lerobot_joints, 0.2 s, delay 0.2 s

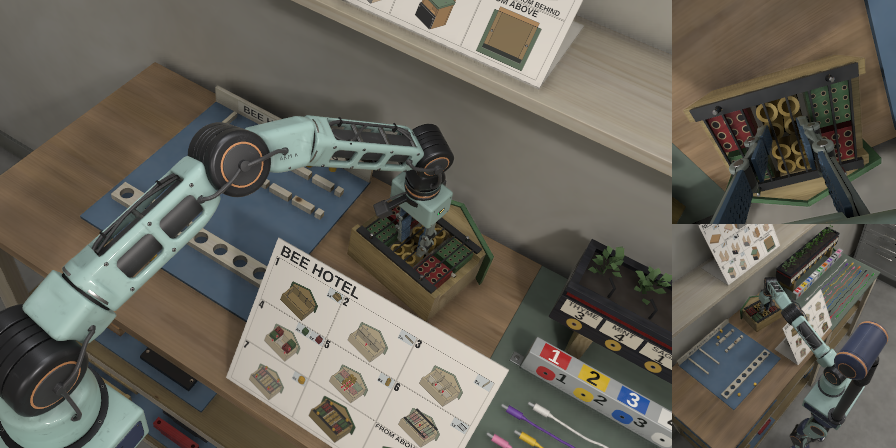R joints 7 65 -35 54 38 62 -25, 688 -254 113, 15 -2 -99, 23 97 1, 37. Torso joints 448. Base. Camera -168 -488 1201, 57 27 -78, 53 -84 9
{"j1.pos": 7.0, "j2.pos": 65.3, "j3.pos": -35.0, "j4.pos": 53.8, "j5.pos": 38.4, "j6.pos": 61.6, "j7.pos": -25.0, "grip.pos": 27, "t1.pos": 447.7, "forward.pos": 0.0, "left.pos": 0.0, "turn_left.pos": 0.0}

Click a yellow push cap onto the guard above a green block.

{"j1.pos": 2.1, "j2.pos": 58.7, "j3.pos": -35.7, "j4.pos": 63.6, "j5.pos": 36.9, "j6.pos": 60.0, "j7.pos": -25.0, "grip.pos": 23, "t1.pos": 447.7, "forward.pos": 0.0, "left.pos": -0.2, "turn_left.pos": 0.0}
